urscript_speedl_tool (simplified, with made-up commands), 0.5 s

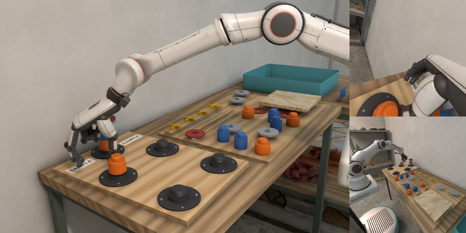R -259 466 946, 0 100 0, -100 0 -1, 70, tips 16 22 176, 34 113 178, 9 113 178, -14 57 94, -30 55 85. Base. Camera 1355, -1 34 94, 100 4 0

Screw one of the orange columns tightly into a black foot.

speedl(in_tool([0.007, -0.072, 0.001, 0.00, 0.00, 0.00]), a=5)
rq_move(110)
set_thumb([0.010, -0.003, 0.002])
set_index([0.000, 0.000, 0.000])
set_middle([0.000, 0.000, 0.000])
set_ring([0.000, 0.000, 0.000])
set_little([0.000, 0.000, 0.000])
set_base([0.000, 0.000, 0.000])
